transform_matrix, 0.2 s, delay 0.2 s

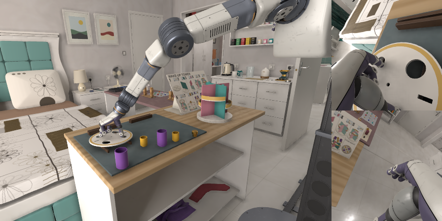R 370 -389 542, 0 0 -100, 100 0 0, 96, tips 15 -12 123, 21 106 124, 4 106 125, -13 107 122, -28 104 102. L 497 691 39, 0 0 -100, -57 -82 0, 60, tips 15 4 124, 15 -97 126, 6 -44 67, -10 -40 60, -21 -40 54. Base. Camera -324 876 403, 82 -49 -29, -51 -86 -3
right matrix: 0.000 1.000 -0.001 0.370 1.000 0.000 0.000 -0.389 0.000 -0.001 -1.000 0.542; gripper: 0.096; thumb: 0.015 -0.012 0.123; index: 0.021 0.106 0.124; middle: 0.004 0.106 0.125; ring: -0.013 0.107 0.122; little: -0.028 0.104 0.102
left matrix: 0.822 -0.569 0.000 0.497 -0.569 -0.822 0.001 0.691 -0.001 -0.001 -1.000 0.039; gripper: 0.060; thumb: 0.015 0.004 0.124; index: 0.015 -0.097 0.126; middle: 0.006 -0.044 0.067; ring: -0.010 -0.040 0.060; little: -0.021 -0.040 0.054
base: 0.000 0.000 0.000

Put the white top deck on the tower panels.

right matrix: -0.001 1.000 0.000 0.370 1.000 0.001 0.000 -0.390 0.000 0.000 -1.000 0.542
left matrix: 0.822 -0.569 0.000 0.497 -0.569 -0.822 0.001 0.691 -0.001 0.000 -1.000 0.051; gripper: 0.045; thumb: 0.015 -0.012 0.126; index: 0.015 -0.083 0.127; middle: 0.006 -0.044 0.064; ring: -0.010 -0.041 0.057; little: -0.021 -0.040 0.052
base: 0.000 0.000 -0.001
